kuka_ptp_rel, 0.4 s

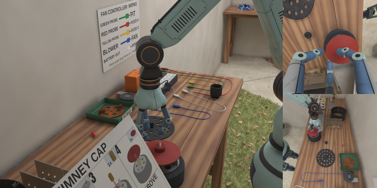R joints -28 12 116 -5 45 -107, 358 196 147, 0 0 -100, -75 66 0, 40, tips 0 -28 147, 24 14 146, -24 14 146. Torso joints 277. Base. Camera 12 854 618, 45 -79 -42, -88 -48 -4

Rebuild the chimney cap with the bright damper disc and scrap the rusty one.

PTP_REL {A1 5.59, A2 7.26, A3 -4.71, A4 1.05, A5 -2.79, A6 -21.10}
GRIP(40.4)
